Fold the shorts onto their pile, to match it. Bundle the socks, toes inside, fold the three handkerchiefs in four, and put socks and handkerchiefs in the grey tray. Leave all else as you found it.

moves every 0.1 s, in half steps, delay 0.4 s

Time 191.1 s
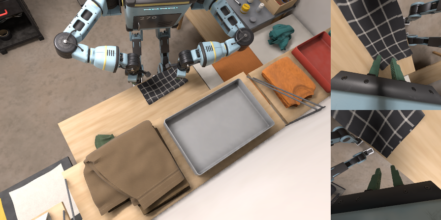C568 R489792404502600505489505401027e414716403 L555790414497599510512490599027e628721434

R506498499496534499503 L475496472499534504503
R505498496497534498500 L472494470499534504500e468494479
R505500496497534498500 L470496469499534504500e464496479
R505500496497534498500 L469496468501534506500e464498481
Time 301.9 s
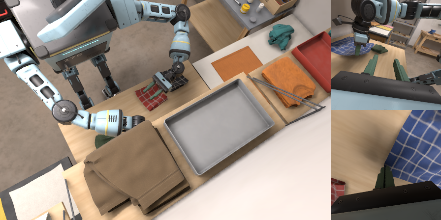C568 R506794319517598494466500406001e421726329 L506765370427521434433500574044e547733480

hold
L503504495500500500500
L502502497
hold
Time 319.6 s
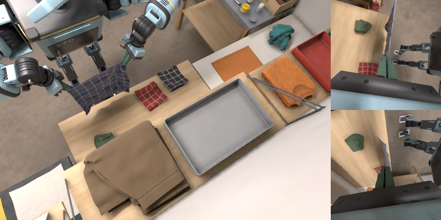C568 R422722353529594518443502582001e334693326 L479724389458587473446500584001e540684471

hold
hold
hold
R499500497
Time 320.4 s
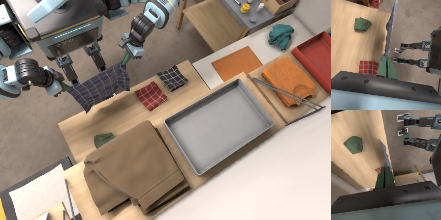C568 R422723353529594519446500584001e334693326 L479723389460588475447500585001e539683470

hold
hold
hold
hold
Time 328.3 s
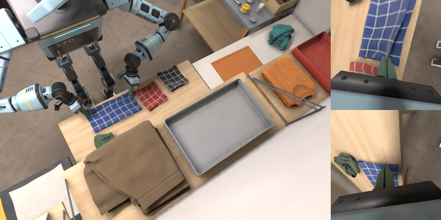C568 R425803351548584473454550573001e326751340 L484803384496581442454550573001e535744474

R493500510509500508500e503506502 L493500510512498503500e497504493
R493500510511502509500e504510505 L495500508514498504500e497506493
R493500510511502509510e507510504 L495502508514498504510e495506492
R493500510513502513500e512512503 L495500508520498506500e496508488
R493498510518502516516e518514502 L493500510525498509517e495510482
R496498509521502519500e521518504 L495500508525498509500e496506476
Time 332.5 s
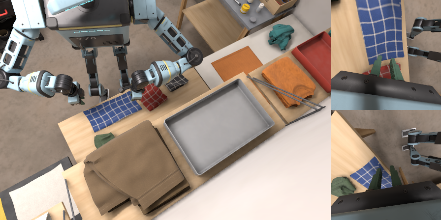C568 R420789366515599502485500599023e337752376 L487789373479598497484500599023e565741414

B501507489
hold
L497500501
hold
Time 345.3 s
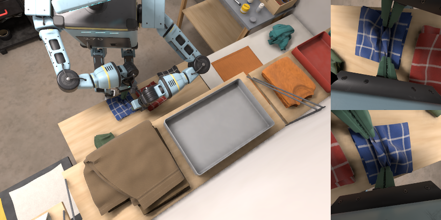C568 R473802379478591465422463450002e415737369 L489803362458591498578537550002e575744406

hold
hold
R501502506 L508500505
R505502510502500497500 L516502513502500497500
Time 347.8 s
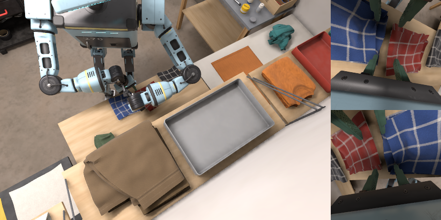C568 R487801389534594500419529449044e393749369 L502802370513594533581471551044e562742389

R503454502493500510500 L503454502493500510500
R499434497489500517500 L498434496489500517500
R495428497490500520500 L493428496488500518500
R495452497491500513500 L497452498492500512500
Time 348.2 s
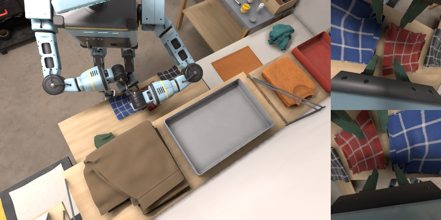C568 R490801391533594500419529449044e397748369 L504801372512594533581471551044e564741391

R497486498 L498484499
hold
hold
R500500500
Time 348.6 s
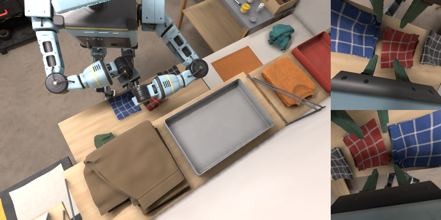C568 R489787391523597494417517447044e405740367 L504787371502597526583484553044e570735394

hold
hold
L499502502
hold
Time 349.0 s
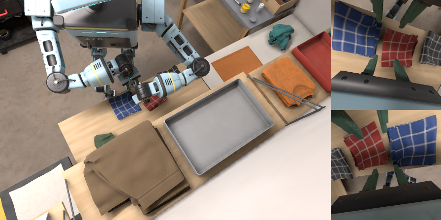C568 R489786391521597492416514447044e406738366 L503785371501597525584486553044e571734394

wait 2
R485498497499492502500 L492498483497500501505
R467494493498484503497 L481496464492500502516
R447492489495476504500e452478483 L467496445487500501500
R432490487495470504500e438472481 L459496430484500499511
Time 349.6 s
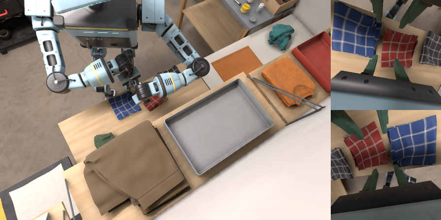C568 R489786391521597492416514447044e406738366 L503786371501597525584486553044e571734394

R426492485494468506500 L454496424482502498500
R424494484494466506500 L451498425482502498510
R423494483494466506500 L450498427484500499500e450492460
R420494484494466506500 L449500428483500501510
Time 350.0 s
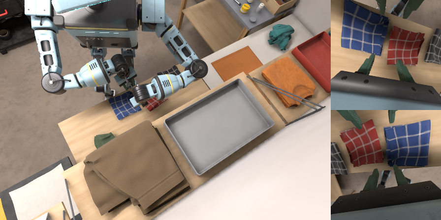C568 R482785389520598492423511438041e400736364 L499785364500598520584489554060e567735391

R419496485494466506500 L446500429483502501500
R420498484495466504500 L447500432486502500505
R419500485499466502500e406472515 L446504433491500499500
R416500486500466500500 L443508434497500501506
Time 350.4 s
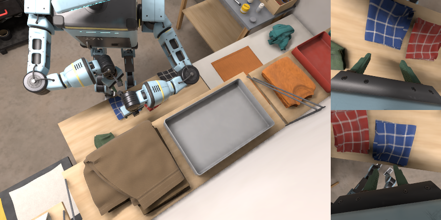C568 R465783385519598492441505420041e383731361 L489784347502600507584495554081e555734381

R414500485500466500500 L439512436
R414502485500466500500 L441516437497500501505
R413502484500466500500 L440520439
R414502485500468500500 L440524442500500500500
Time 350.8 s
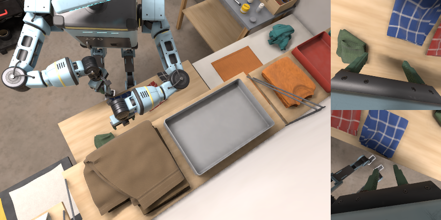C568 R447782382518598493464500407041e363725363 L477785332502600498585499553096e542733374

R431502488500474500500 L450520456
R451502492502480501500 L465514470
R474502495e480486516 L483508482
R494500498499498502500
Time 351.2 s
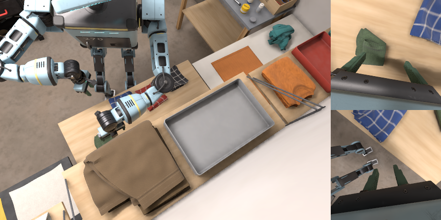C568 R428783378520598498490500401041e341721373 L464788318502600497585500553107e522732368

hold
R500500500
R498502499500500500500
hold
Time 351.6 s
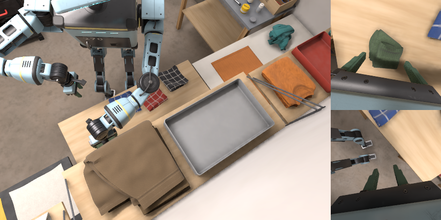C568 R416783376520598501504501400041e330718381 L456791310502600498585499553107e508731367

R500500500 L502512501501500503500
L503532502500500507500
L504544501498500506500
L503546499498500503500
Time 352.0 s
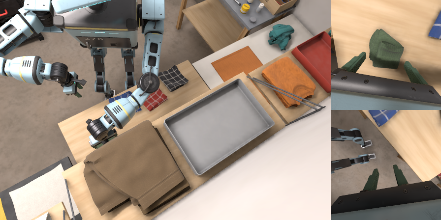C568 R417783376519598501505500400041e330717381 L456791310502600497585500553107e508731367

L500542500
L497536501
L498526499
L500518500
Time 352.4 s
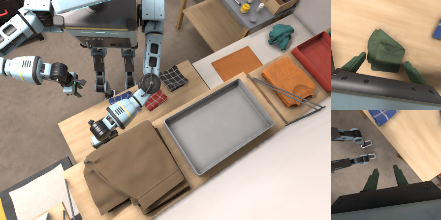C568 R417783376519598501505500400041e330717381 L457797310499600497585503553107e509734368

L500512500
hold
hold
L500502500500500500487
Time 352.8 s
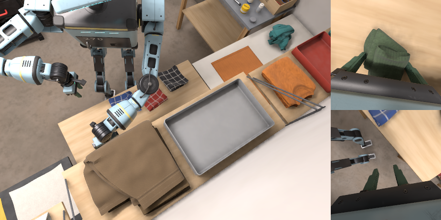C568 R416783376519598501505500400041e330717381 L457805310498600496585504553107e508738370

hold
L500504500
L503504499500498500497
hold
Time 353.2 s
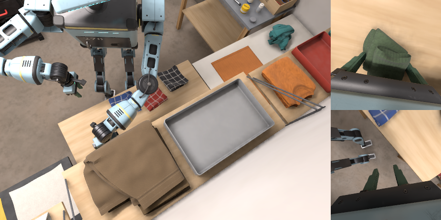C568 R417783376519598501505500400041e330717381 L457806310498600496585503553107e507738370

hold
L500504500500500500490
L500504500500500500490
L502504501500500500494
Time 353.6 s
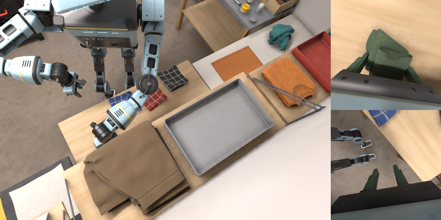C568 R417783376519598501505500400041e330717381 L456806310498600496585504553092e507738370

hold
hold
hold
L500504500501500498490
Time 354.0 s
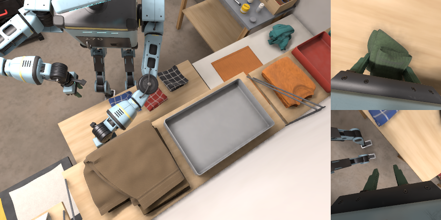C568 R417783376519598501505500400041e330717381 L456806310498600496584504553082e507738370

L500504500501500498490
L503504499501500498493
hold
hold
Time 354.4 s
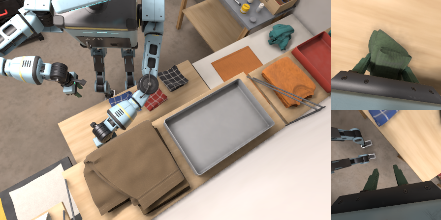C568 R417783376519598501505500400041e330717381 L456806310497600496585504553077e508738370

hold
L502504501501500498490
L502504501501500498490
L502504501500500500496
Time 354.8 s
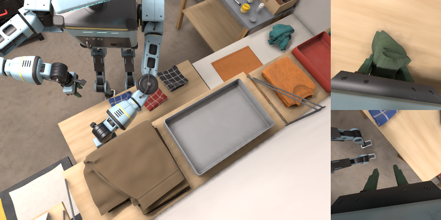C568 R416783376519598501505500400041e330717381 L456806310498600496585504553060e507738370

hold
hold
hold
L502504501501500498490
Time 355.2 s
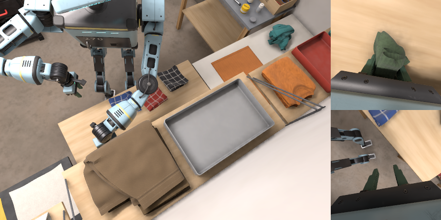C568 R417783376519598501505500400041e330717381 L456806310498600497585504553051e507738370

L502504501501500498490
L503504499501500498494
hold
hold
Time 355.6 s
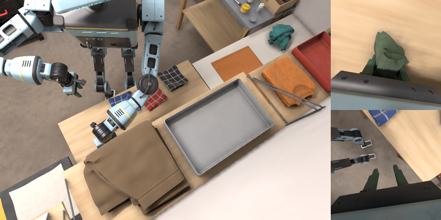C568 R416783376519598501505500400041e330717381 L456806310497600496585504553047e507738370

hold
hold
hold
hold
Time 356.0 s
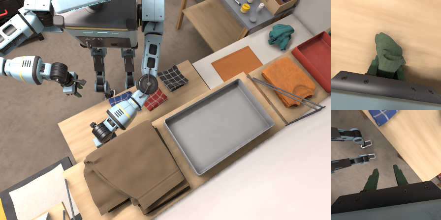C568 R416783376519598501505500400041e330717381 L456806310497600496585504553033e507738370

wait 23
L503502502501500498495
hold
L503502499500500500495
hold
L502502501501500498495
hold
L501502498500500500495
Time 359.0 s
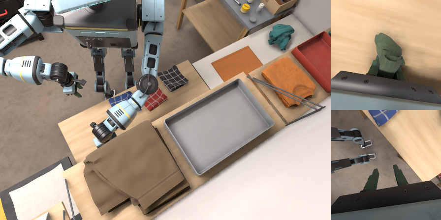C568 R417783376519598501505500400041e330717381 L456806310498600497585504553027e507738370

hold
hold
hold
L500502500500500500495
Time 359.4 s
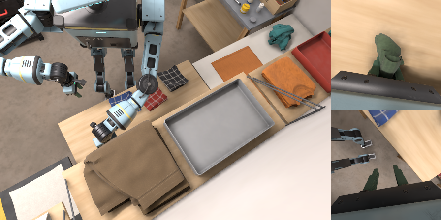C568 R416783376519598501505500400041e330717381 L456806310498600497585503553024e507738370

hold
L502494501501500498504
L502484504
L503470507500500500500
L503458509
L504454512
L507454514501502498500
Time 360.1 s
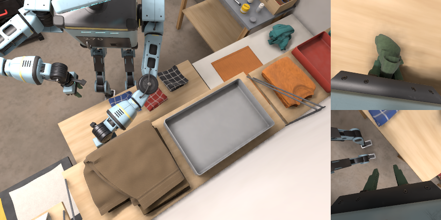C568 R417783376519598501505500400041e330717381 L456805310498600497585503553022e507738370

L511456517501506496500
L511458519501506496500
L511466517501504496500
L508476513502504497500
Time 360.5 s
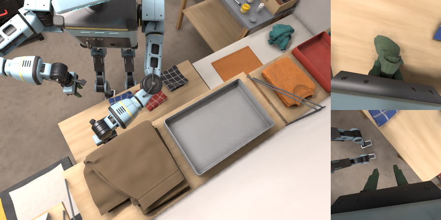C568 R417783376519598501505500400041e330717381 L457797312498600497585504553022e513735368

L506488509
L502496504501502498500
hold
hold
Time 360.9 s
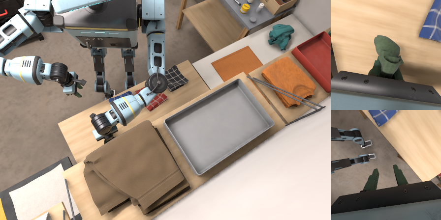C568 R417783376519598501505500400041e330717381 L459788316501600496586501550022e518732368

hold
hold
hold
hold
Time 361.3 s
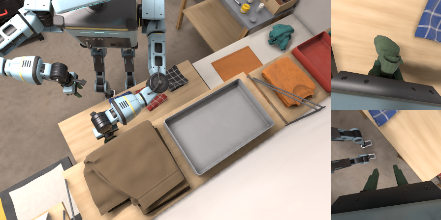C568 R417783376519598501505500400041e330717381 L460787317502600497587499549022e519731367

hold
L508482510500504500500
L515462522497506501500
L526442534496508499500
L533428541498512499500
L536420543499514497500
L536418543499514497500
L535418542498514499500e551450507
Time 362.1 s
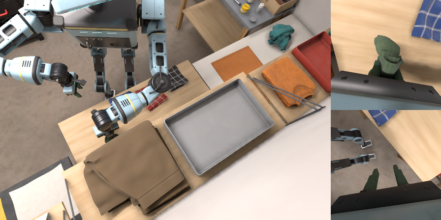C568 R416783376519598501505500400041e330717381 L462783319502600496588500547022e523730368

L536416540498514499504e552430508
L537416538498512499500e550422511
L536416536498512499500e547418516
L536414533498512499500e537420520
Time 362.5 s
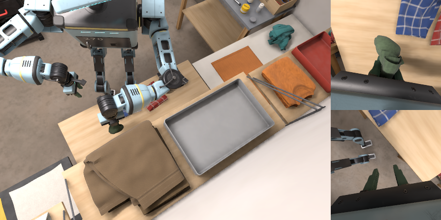C568 R417783376519598501505500400041e330717381 L469766329502600494592500538022e535723369

L536414533499512497500e539424525
L534414532498512499500e535430527
L534414532500512500500e532432531
L535410530500512500500e531432537
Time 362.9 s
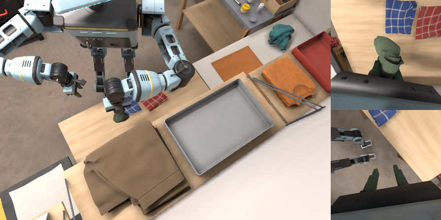C568 R417783376519598501505500400041e330717381 L477747337502600491596501530022e546707371

L536412529498512499500e527432539
L535414527498512499500e525434542
L533414526498512499500e520432546
L534410525498512499500e518446543
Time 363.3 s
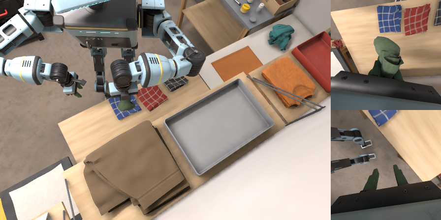C568 R417783376519598501505500400041e330717381 L485728344502599489598501521021e554691378

L532414524498512499500e514464533
L527432518498510499500
L520450510500508500500
L508474505
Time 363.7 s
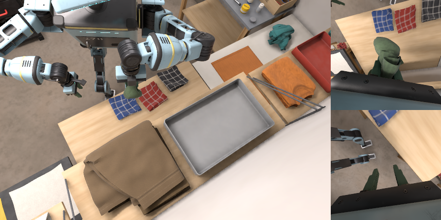C568 R417783376519598501505500400041e330717381 L492709351501599487599500512021e560676387

L502492501
hold
hold
hold
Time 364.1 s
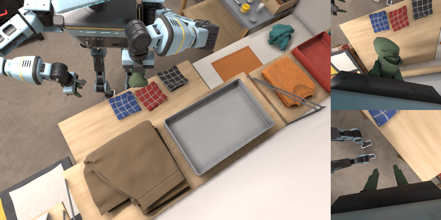C568 R417783376519598501505500400041e330717381 L498693355500599486600500505021e562670393

B500500501
B502502508
B505505521
B509509535
B512513548
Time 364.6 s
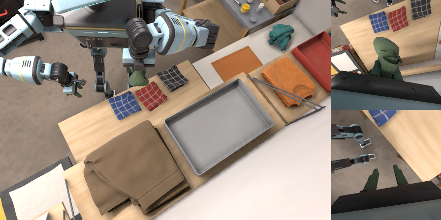C568 R417783376519598501505500400041e330717381 L499692355500599487600500505021e562670393

B514516558
B516517566
B517518570
B517519570
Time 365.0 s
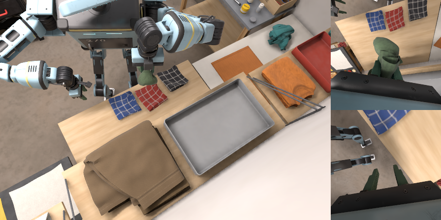C568 R426783371519598502512500401041e337717372 L509692357502599487599500513021e568669398

B516519568
B514517563
B513515556
B511511545
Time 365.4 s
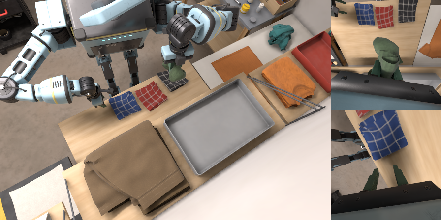C568 R453783362518598506533500405041e364717345 L538692365504599487595500532021e586670416

L497500501501498498504 B508508532
B504504517
L497498501
L496498499498500499500
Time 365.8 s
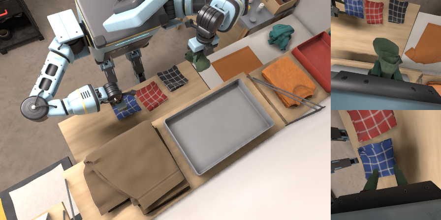C568 R479783359517598509550500413041e397717325 L562692378506599488587500549021e600670438

hold
hold
hold
L502500501
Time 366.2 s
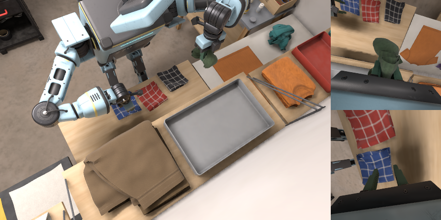C568 R485783359516598510554500416041e408717320 L567692382507599489584500554020e603669446

hold
hold
hold
hold
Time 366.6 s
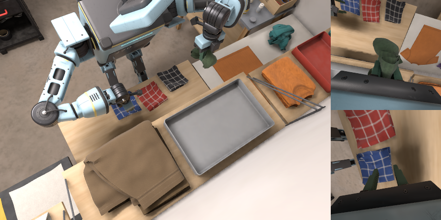C568 R485783359516598510553500415041e407717320 L567692381508599488585500553020e603669445

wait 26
L512498486
L524498470
L536498452e488490485
L545496439e484486480
L547494435e485494469
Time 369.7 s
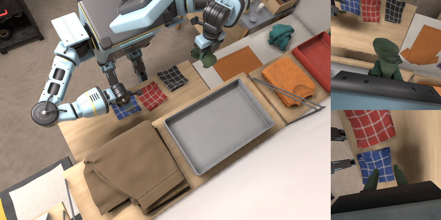C568 R485783359516598510553500415041e407717320 L567692381508599488585500553020e603670446

L548498434e484500463
L549500432
L549500432
L548500431
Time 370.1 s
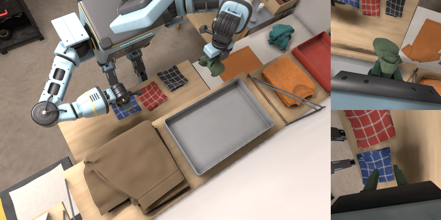C568 R485783359516598510553500415041e407717320 L576691370507599489585500553020e601668442

L546506430
L544508429499500502500
L542510432
L536512445
